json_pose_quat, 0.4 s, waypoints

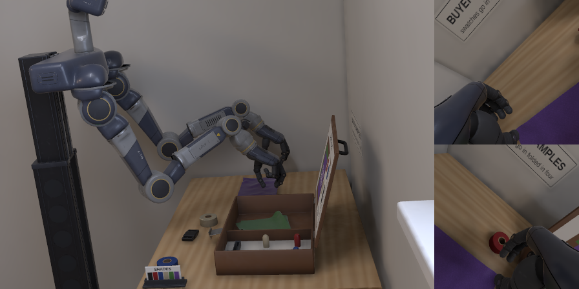R 574 -60 82, 0 0 -100, 99 -11 0, 27, tips 15 26 124, 24 68 125, 6 68 125, -10 40 66, -21 39 60. L 632 199 79, 2 7 -100, -97 26 0, 26, tips 15 -26 125, 21 -67 125, 4 -67 125, -13 -68 121, -27 -70 109. Base. Camera 374 -1828 696, 2 97 -25, 99 -5 -10
{"right": {"position": [0.574, -0.060, 0.082], "rotation": [0.000, 0.747, 0.665, 0.003], "gripper": 0.027, "thumb": [0.015, 0.026, 0.124], "index": [0.024, 0.068, 0.125], "middle": [0.006, 0.068, 0.125], "ring": [-0.010, 0.040, 0.066], "little": [-0.021, 0.039, 0.060]}, "left": {"position": [0.632, 0.199, 0.079], "rotation": [0.026, -0.608, 0.793, 0.021], "gripper": 0.026, "thumb": [0.015, -0.026, 0.125], "index": [0.021, -0.067, 0.125], "middle": [0.004, -0.067, 0.125], "ring": [-0.013, -0.068, 0.121], "little": [-0.027, -0.070, 0.109]}, "base": [0.000, 0.000, 0.000]}

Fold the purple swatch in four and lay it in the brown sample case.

{"right": {"position": [0.579, -0.021, 0.090], "rotation": [0.003, 0.585, 0.811, 0.002], "thumb": [0.015, 0.025, 0.124], "ring": [-0.010, 0.041, 0.066]}, "left": {"position": [0.610, 0.162, 0.081], "rotation": [0.022, -0.495, 0.868, 0.017], "thumb": [0.015, -0.025, 0.125], "index": [0.021, -0.068, 0.125], "middle": [0.004, -0.068, 0.125], "ring": [-0.012, -0.068, 0.122], "little": [-0.028, -0.070, 0.109]}}
